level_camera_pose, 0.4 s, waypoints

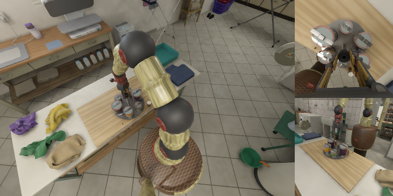R -181 817 529, 0 100 0, 24 0 97, 37. Camera 1007, 0 85 52, 100 0 0
R455704382500600500524500597037

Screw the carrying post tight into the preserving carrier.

R455704382500600500524500597049
